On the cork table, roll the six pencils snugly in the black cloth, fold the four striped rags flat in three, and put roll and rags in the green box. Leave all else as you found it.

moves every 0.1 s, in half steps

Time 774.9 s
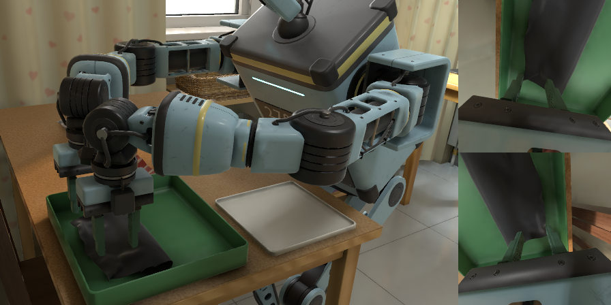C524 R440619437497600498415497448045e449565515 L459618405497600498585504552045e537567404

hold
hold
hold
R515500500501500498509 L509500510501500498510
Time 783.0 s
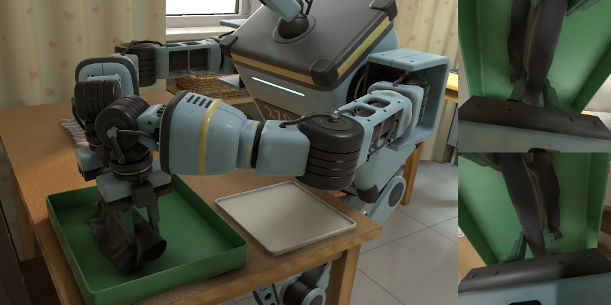C524 R453618440510599506415511448033e449565514 L469618414509599505585490552032e540568402

R498482499503500493500 L498482499505500493500
R498486499502500495500 L498484499502500495496
R498490499 L498490499502500496509
L498496499501502498497
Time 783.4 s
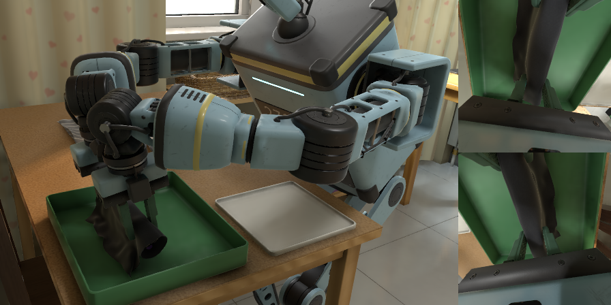C524 R452616440513599507416515448033e451564513 L468615414513599507585485551031e538567404

R500498500500502500497
R500500500500500500509
R498500499500500500497 L502500501
L502500501500500500496
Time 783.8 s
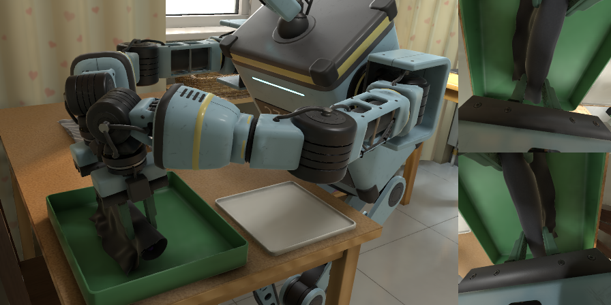C524 R453616440513599507416515448030e451564513 L468615414513599507585485551030e538567404

R500500500 L502500501500500500509
R500500500500500500509
L500500500
hold
hold
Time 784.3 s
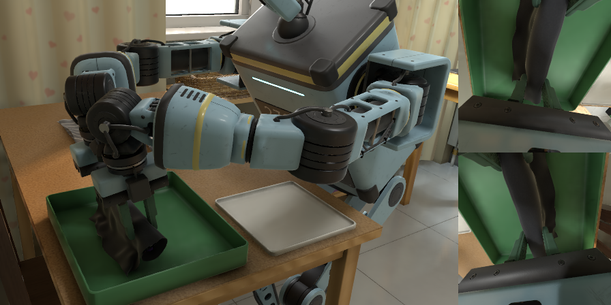C524 R452616440513599507416515448030e451564513 L468615414513599507585485551030e538567404

hold
R502494501502500496500 L504494502502500496500
R505488504505500493500 L505488504505502493500
R507486505506500492500 L507486505506502492500
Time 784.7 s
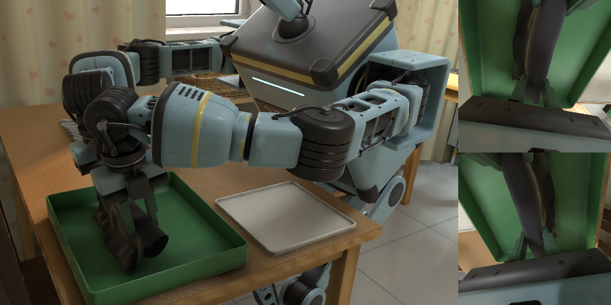C524 R453614440517598510416519449030e451564512 L469614414516598509584482551030e537566405

R508488506506500492500 L508488506506500492500
R508492506506500492500 L511490505507500490500
R510492507507500490500 L513492506507500488500e492486508
R514494508508500486500 L514494508508500486500e487480510
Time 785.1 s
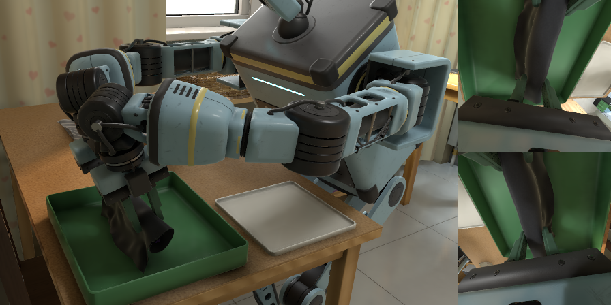C524 R455612441524596514418528450030e453564510 L471612415524596514582472550030e535565406

R516496509510500482500 L516494509509500484500e486482511
R519498512511500481500 L519496511511500481500e487488514
R520496513512500481500 L521494511511500481500e483486514
R517498512511500485500 L518496510509500484500e486490511
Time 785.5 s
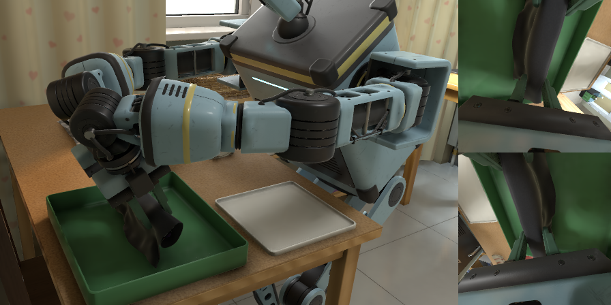C524 R460611444537590522423543453030e456566508 L475611418536591522578458547030e532561409

R510498507507500490500 L512498507507500488500e493492510
R505500502502500495500 Le498498505
R502500501
L500500500
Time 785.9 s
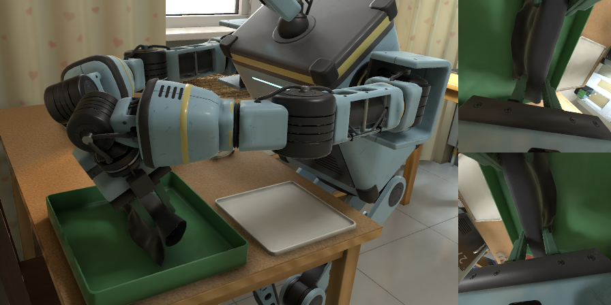C524 R461611444540589524425546453030e457566507 L476611419540589524576454546030e531561410

hold
hold
hold
hold
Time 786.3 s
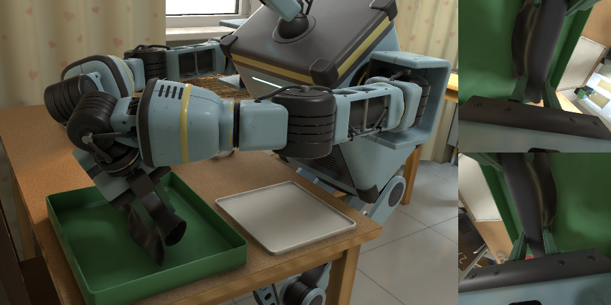C524 R461611444540589523425546453030e457566507 L476611419540589524576454546030e531561410

hold
hold
hold
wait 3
R498506499 L498506499
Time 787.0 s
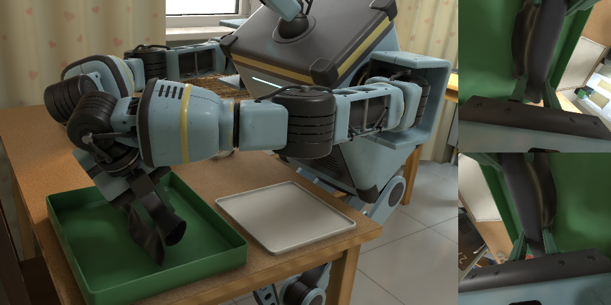C524 R461611444540589523425546453030e457566507 L476611419540589524576454546030e531561410

R495512498 L496512498
R493516497499500502500 L493516495499500502500
R493514495498500504500 L492514494498500504500
R492510494498500504500 L492510494498500504500
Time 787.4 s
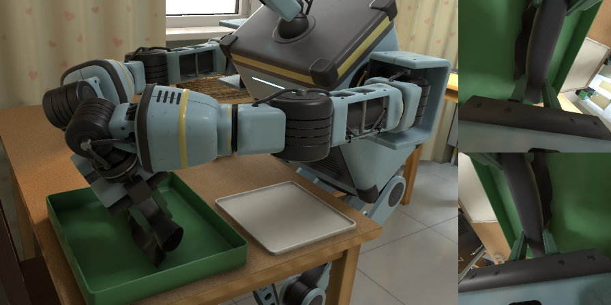C524 R459614444539589523424545453030e457568506 L475613418538589523576455546030e530562411

R490510493498500505500 L492510494496502505500
R488510493497500507500 L489510495495502507500
R488508493497500507500 L487508494497500507500
R488508493495502507500 L488508493497500507500
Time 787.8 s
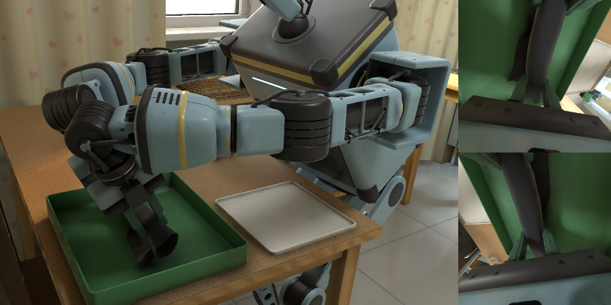C524 R457616442535591521422541452030e458568505 L473615416535591521578460547030e530563411

R488508493494502508500 L488510493497500507500
R486510492494500508500 L488510493495500507500
R486510492496500509500 L488510493494500508500
R486512492497500507500 L488512493494500508500
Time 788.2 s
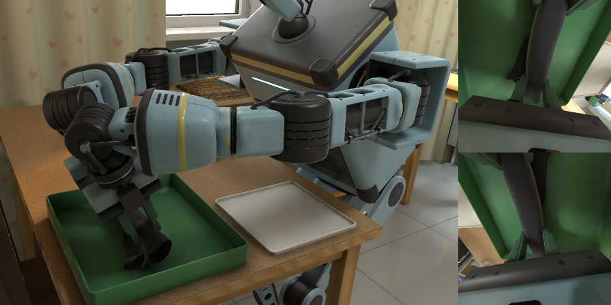C524 R454618441530594517420535451030e458568506 L470618415529594517580466549030e530563411

R486512492496500509500 L486512492496502509500
R486512492494500508500 L486512492497502507500
R486510492494500508500 L488510493496500509500
R488510493494500508500 L487510494494500508500
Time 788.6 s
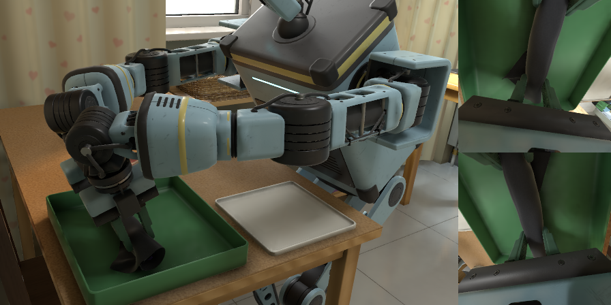C524 R451621439524596514418528450030e457568506 L467620413524596514582472550030e531564411

R489510491493502510500 L488508493493500510500
R488510493493502510500 L488510493493502510500
R486508492493500510500 L488508493495502511500
R486508492493500510500 L488508493495500511500
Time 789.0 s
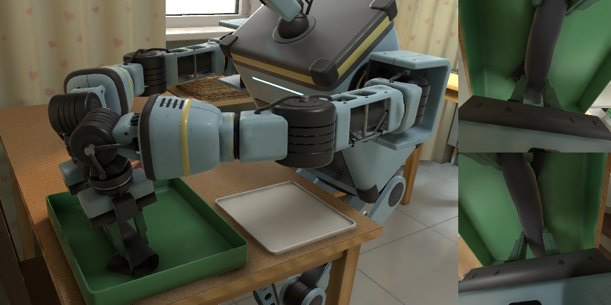C524 R449622437518598510416521449030e456569508 L465622411517598510584480550030e532564409

R486506492493500512500e490492509 L488506493493500512500
R486506492492500514500 L486506492493500512500
R484504491492502514500 L484504491492500514500e510490491
R483504488492502514500 L482506490492502514500
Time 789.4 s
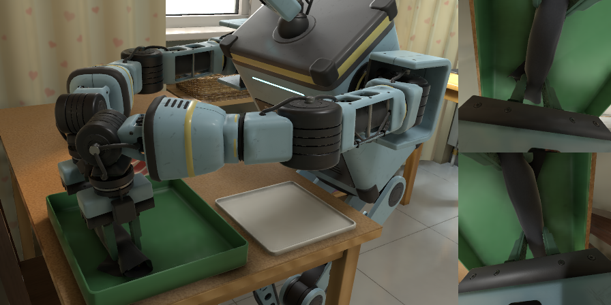C524 R446624436509600505415510448030e454568510 L462623410508600505585490552030e534563407

R483504488491500516500 L482504490491502516500
R482504490491500516500 L484506491492500514500
R484502491492500514500 L485504494493500512500
R488502493494500508500 L489504495493500510500
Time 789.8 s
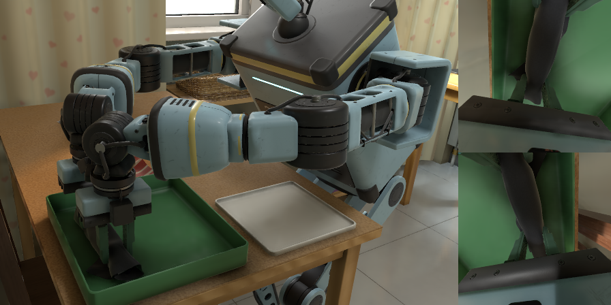C524 R442625433497600498415496448030e452567512 L458624407497600498585504552030e536563406

R493502495495500507500 L493502495497500507500
L496500498498502504500
R498500499
hold
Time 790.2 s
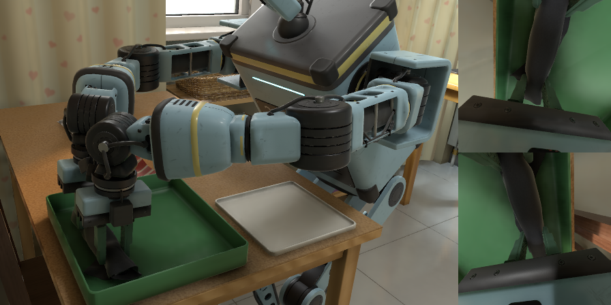C524 R441625433494600495415492448030e451567512 L457624407493600496585508551030e537563405

hold
R500500500500502500500
hold
hold
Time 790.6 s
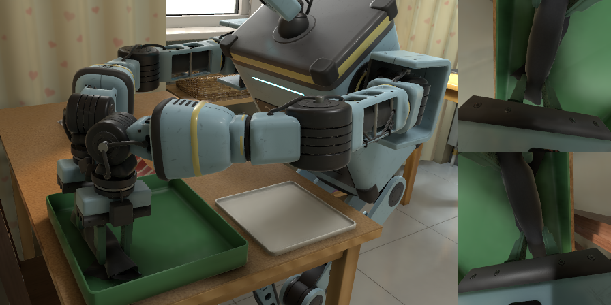C524 R441625433494600496415492448030e451567512 L457624407493600496585508551030e537563405

R500490500501500498500 L502492501501500498500
R502480501502500496500 L504482502502500496500
R505476502504500495500 L505476502504500495500
R508476506504500495500 L508476506505500493500
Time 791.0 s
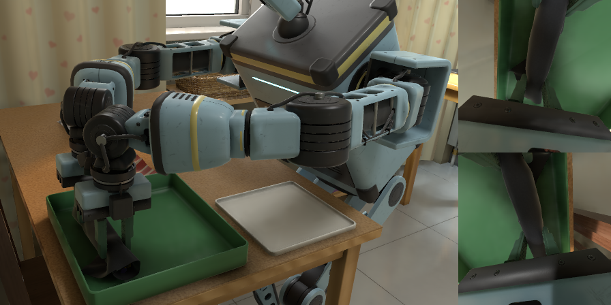C524 R442621433497600498415496448030e452566512 L458621407496600498585505552030e536562405

R510476507502500495500 L510474507503500493500
R510474507502500495500 L512474507502500495500
R514472508505500493500 L516472509503500493500
R519470511506500492500 L519472511506502492500
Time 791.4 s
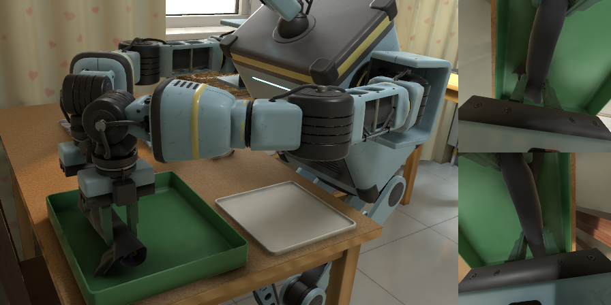C524 R444616435501600500415500448030e452563512 L460616409500600500585500552030e536559406

R524468515504500491500 L524468515506502492500e511478496
R527468518503500493500e491480511 L530466517506500492500
R532468521506500492500e493482512 L533468519506500492500
R536470522506500492500e492484509 L535470520504500491500
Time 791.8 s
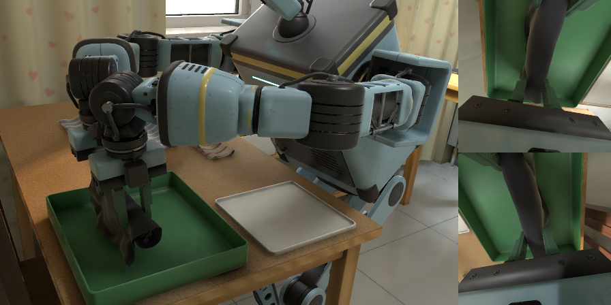C524 R450609438507600503415507448030e450560514 L466609412506600504585493552030e539555404

R538474523506500492500 L539474521504500491500
R536474522506500492500 L538474523506500492500
R538480523505500493500 L538480523506502492500
R538484523503500493500 L539484521503502493500
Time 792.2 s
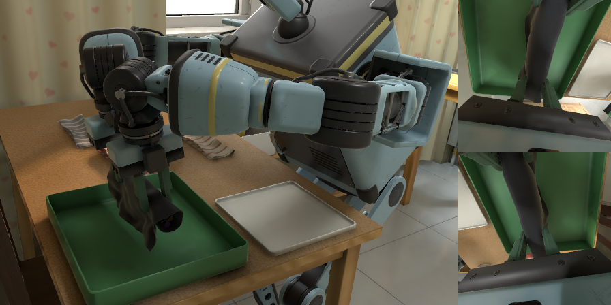C524 R458604443512599507416514448030e448558516 L474604417512599507585486551030e543553401

R539486526503500493500 L540486524502500495500
R543486527504500495500 L543486526505500493500
R545486526504500495500e492492514 L545486526505500493500e525490487
R543488526504500495500e492492514 L543488526502500495500e525486487
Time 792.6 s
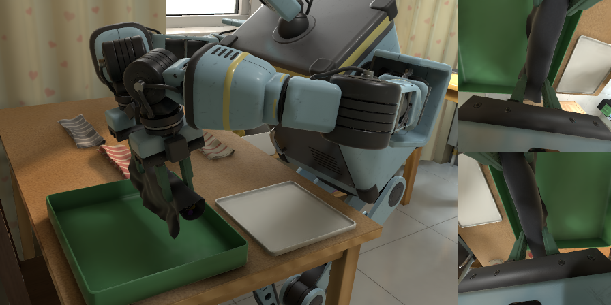C524 R469601449517598510416519449030e446557519 L484600423516598510584481551030e549551398

R541492527502500495500e493498512 L543492526502500495500e526490492
R541496527502500495500e491504511 L542496525
R540498524e493500510 L540498524502502495500
R540498524503502497500 L540498524502502495500
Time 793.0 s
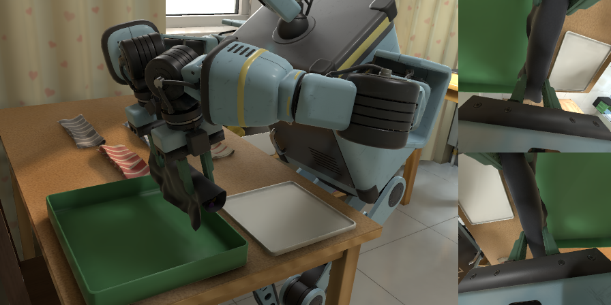C524 R478600455519598511417522449030e444557522 L493599429520597511583477550030e554550396

R540500524502500495500 L540498524503500497500
R540504524502500495500 L540504524503500497500
R538500523 L539500521502500496500
R536500522503500497500 L537500520502500496500
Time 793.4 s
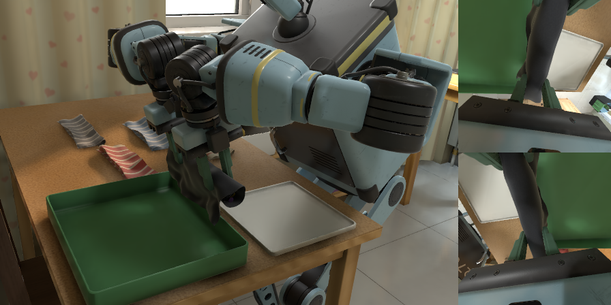C524 R485600459522597512417525449030e443558523 L501600433521597513583475550030e558550394

R533502519 L531500518502500496500
R528504516502500496500 L528502516502502496500
R524506515 L524506515502502496500
R520508513501500498500 L522508514
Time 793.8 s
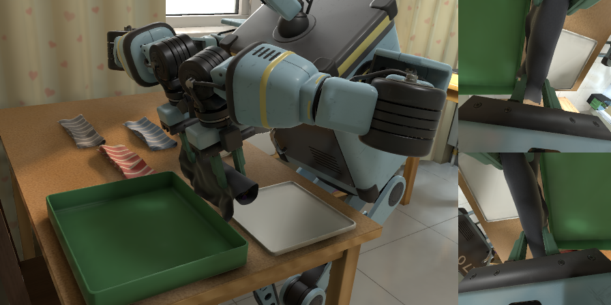C524 R492601463524596513418527450030e443559524 L508601438524596514582473550030e561550392

R519512511503500499500e501500498 L521512511503500499500
R518516510 L518516510e508504497
R512518507501500498500 L512518507501500498500e505500498
R507518505 L508518506
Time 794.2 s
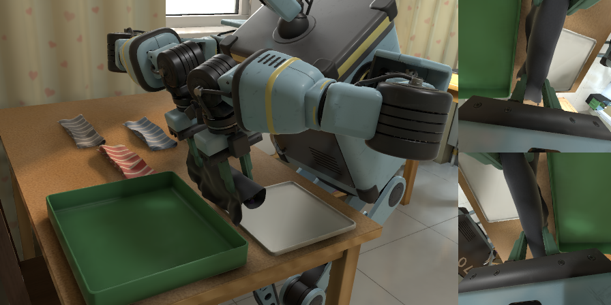C524 R495605465525596514418529450030e443561524 L511604439524596514582472550030e563551392

R504518502 L503518503
R502520501 L502518501
R500518500 L500516500
R500512500 L500514500
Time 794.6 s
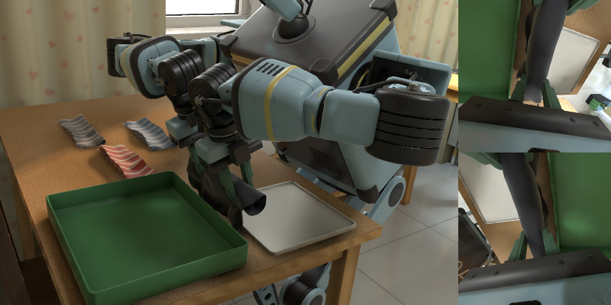C524 R496609466525596514418529450030e442563524 L511608440525596514582472550030e563553391

R500506500
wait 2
L500500500
hold
R495502498 L496502498
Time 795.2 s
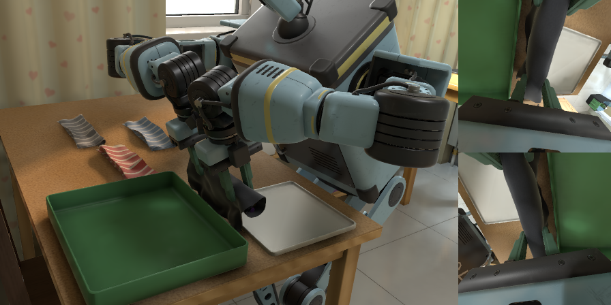C524 R496609466525596514418529450030e442564524 L511609440524596514582472550030e563554391

R492506494499500502500 L492506494499500502500
R488508493498500504500 L488508493498500504500
R486508492498500505500 L488508493498500505500
R484506491498500505500 L486506492
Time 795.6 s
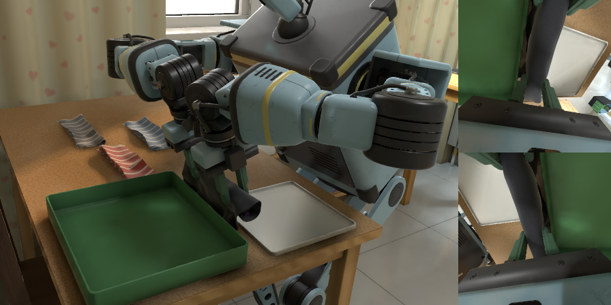C524 R493611464522597513418526449030e442564524 L509610438522597513583475550030e562555391

R484506491498500505500 L484506491498500504500
R482508490498500505500 L484508491496502505500
R482508490496500505500 L482508490495502507500
R481508488495502507500 L481508489497500507500
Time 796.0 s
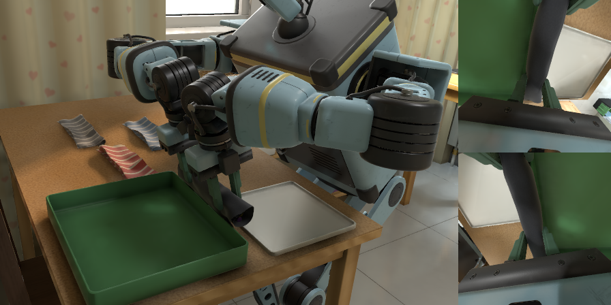C524 R489612462519598511417522449030e442564524 L505612436518598511584479550030e561555391

R480508487495502507500 L480508487497500507500
R480506487497500507500 L480506487495500507500
R478508486497500507500 L479506489495500507500
R478508486495500507500e499492502 L479508489497500507500
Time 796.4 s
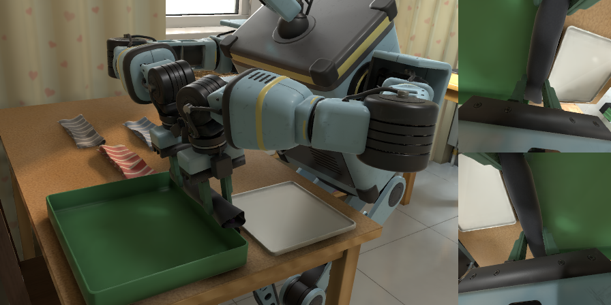C524 R485614459514599508416516448030e442564524 L500613433513599507584485551030e560556392

R478508486494500508500 L479508489497500507500e497498501
R478506486494502508500 L480508487497502507500e494496504
R480506487495502507500 L478506486495502507500
R480508487497500507500 L479508489495500507500
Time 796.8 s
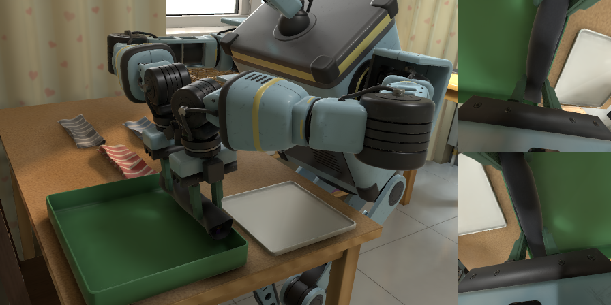C524 R480616456509600504415510448030e443562524 L496615430508600504585491551030e559555392

R482512490497500507500 L482512490497500507500
R482510490495500507500 L484510491497500507500
R486512492496500505500 L488512493498500505500
R488516493498500504500 L490516493496502505500
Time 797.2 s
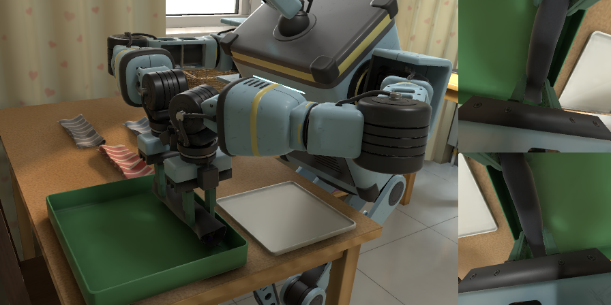C524 R477618454504600502415505448030e443563524 L492618428504600502585496552030e558557392

R490518493498502505500 L490518493
R490518493 L489518495498500504500
R490516493498500504500 L489516495498500504500
R486512492 L486512492498500504500
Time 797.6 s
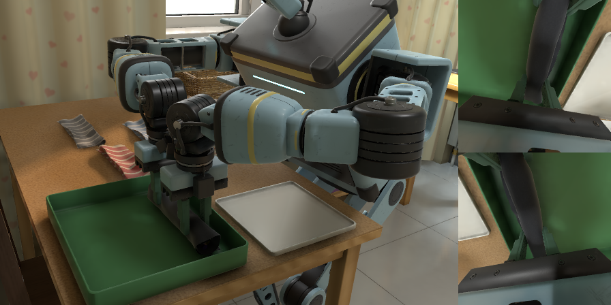C524 R474622453501600501415502448030e443564524 L490621427501600500586499552030e558559393

R481510488497500503500 L481510489
R478510486 L478510486499500502500
R476508485 L477508488
R478506486 L479506489
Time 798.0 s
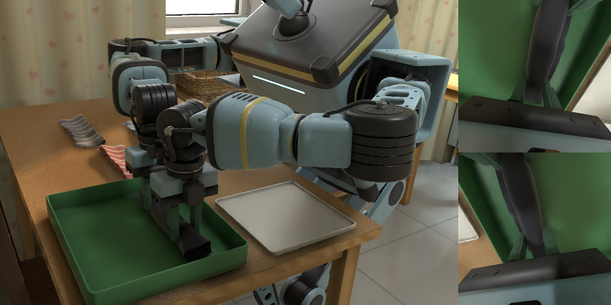C524 R470624450501600500415500448030e443565523 L485623424500600500585500552030e555560393

R482504490 L484504491499502502500
R492502494 L492502494
R496500498499502502500 L496500498
hold
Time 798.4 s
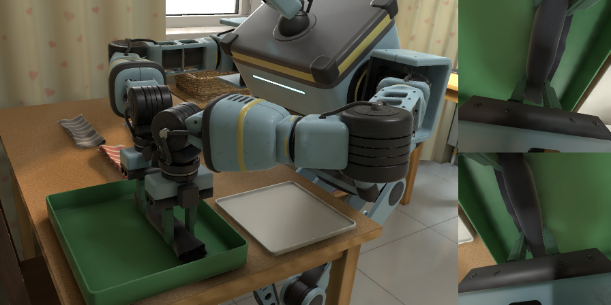C524 R468624449500600499414500448030e443566523 L483624423499600499586501551030e554561394

hold
R500500500500500500500
R495500496 L496500498
R484502491 L486500492
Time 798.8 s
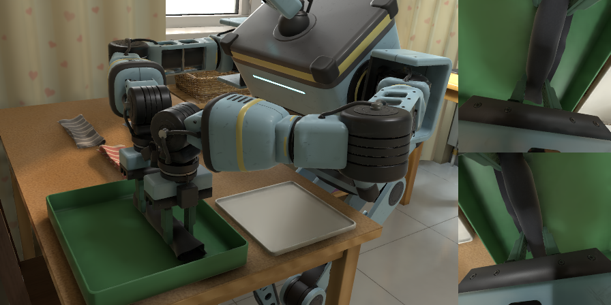C524 R467624448500600499415500448030e443566523 L483624422499600499586501551030e554561394

R478502486 L479500489500500500500
R476502485 L476502485
R476500485 L476502485
R476500485 L476500485
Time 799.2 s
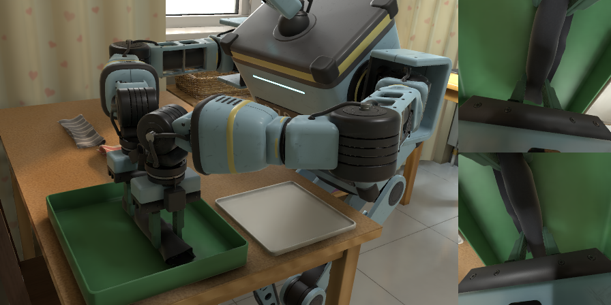C524 R462624445500600500415500448030e444566521 L477624419500600499586501552030e551562396

R474500484 L476500485
R474500484 L474502484
R472500484 L472502484
R470502483499500502500 L472500484
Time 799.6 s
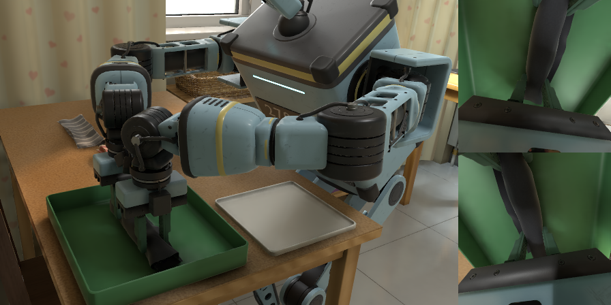C524 R456625442500600500415500448030e446567519 L472624416500600499586501552030e547563398

R469502480 L470500483499500502500
R469500480497500503500 L469500482498500504500
R469500482496502505500 L469500482498500505500e479496513
R469500482497502507500 L469500482498500505500
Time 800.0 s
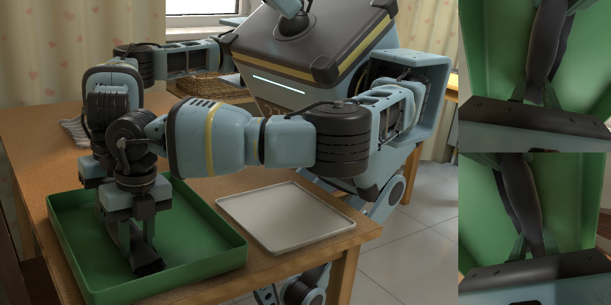C524 R449625438498600498414497448030e448567517 L465624412497600498585503552030e543563401

R469500480497500507500 L470500483496500505500
R473500482495500507500 L472500484495502507500
R476500485495500507500 L475500487497502507500
R477500488494500508500e502492495 L479500489496500509500
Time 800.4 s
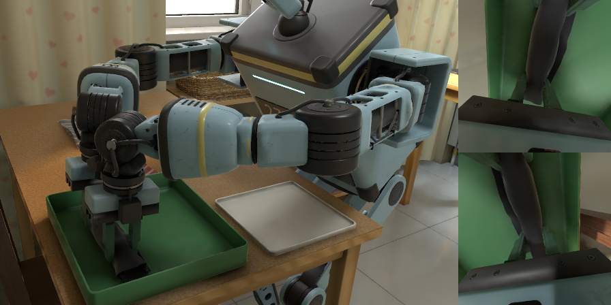C524 R444625434493600495415491448030e449567514 L459624408493600495585509551030e540563403

R480498487493500510500 L481500489493500510500
R481498488493502512500 L482500490493500512500
R485500489492502514500 L484500491492502514500
R484500491491500516500 L484500491491502516500
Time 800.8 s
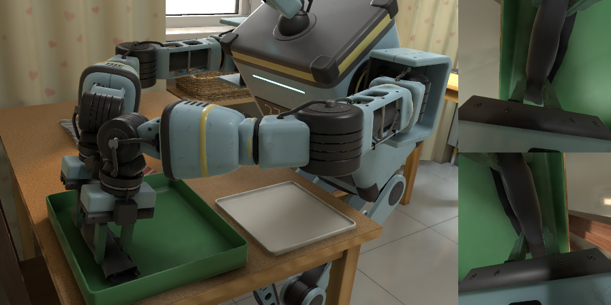C524 R440625432483598490416480449030e449566515 L455624406483598489584520550030e540563402

R484500491490500518500 L485500494490500518500
R486498492488500517500 L488500493490500518500
R491498492489500515500 L490500493491502516500
R490500493490502518500 L489502495490502518500
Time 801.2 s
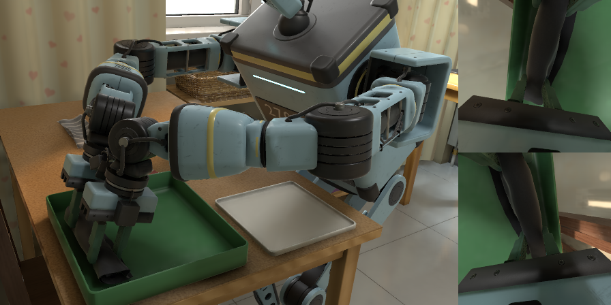C524 R437624430472594482419466451030e448565517 L453624404471594482581534548030e543564400

R490500493489502519500 L489502495489500519500e516494489
R492498494487500520500 L492502494489500519500
R492498494488500519500e493488510 L492502494488500519500
R492498494488500517500 L492504494488500519500
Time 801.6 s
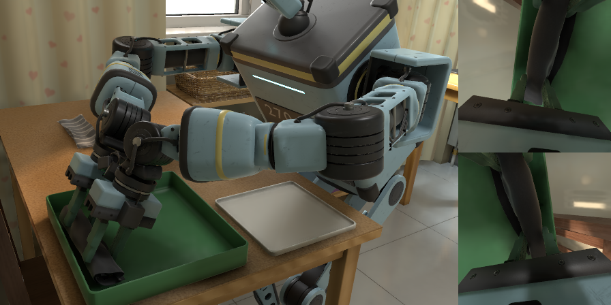C524 R436624429460588475425452455030e446564519 L451623403460588475575547545030e547563398

R493500495491500516500 L493504497491500516500
R495500498493500512500 L496500498493502510500
L498500499495502507500
hold
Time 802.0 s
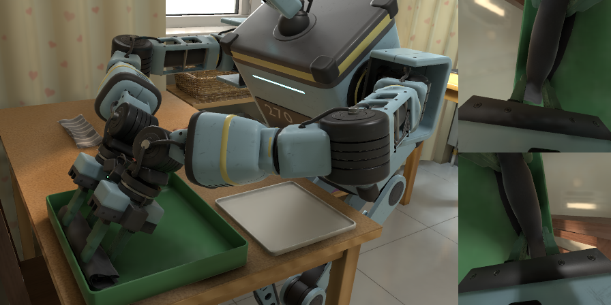C524 R434624429453583470429444457030e446563519 L450624403452582470571557542030e548564397

R500500500499502502500
hold
R500500500500500500500
L500500500
hold
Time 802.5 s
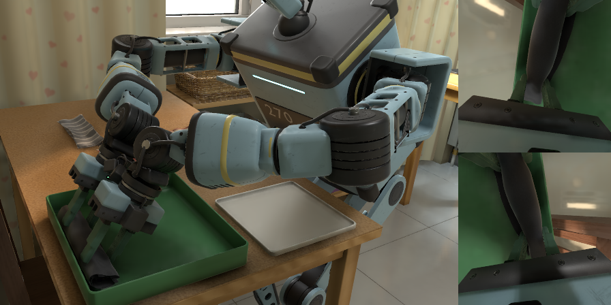C524 R435624429452583470429444457030e446563519 L450624403452582470571557542030e549564397

R498500499
hold
R500500500501500498510 L500500500501500498510
R502498501504500495500 L502500501504500495500
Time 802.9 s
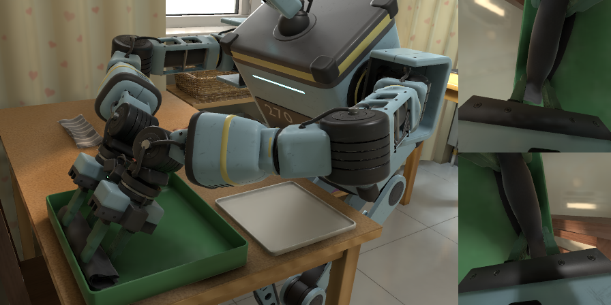C524 R434624429453583470429444457037e446563519 L450624403452583471571556542036e548564397

R502500501506500492500 L502500501506500492500
R503500499504500491500 L502500501504500491500
R502500501504500491500 L502498501504500491500
R502500501506500492500 L502498501505500493500
